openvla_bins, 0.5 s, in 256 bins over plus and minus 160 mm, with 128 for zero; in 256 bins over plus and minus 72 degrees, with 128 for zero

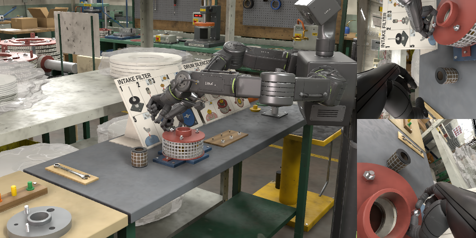R -26 47 1733, -5 89 45, -97 6 -23, 7, tips 14 26 90, 16 54 91, 6 37 57, -8 35 50, -18 34 46. L -85 10 1514, -55 83 5, 32 27 -91, 11, tips 15 -23 90, 15 -56 92, 6 -37 62, -8 -34 56, -18 -33 50. Base. Camera 614, 1 -96 -28

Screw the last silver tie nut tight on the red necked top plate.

126 128 127 129 61 108 26 128 127 129 128 129 128 128 128 131 127 128 130 128 127 130 128 128 128 128 128 128 34 128 128 128 128 128 128 128 128 128 128 128 128 128 128 128 128 128 128
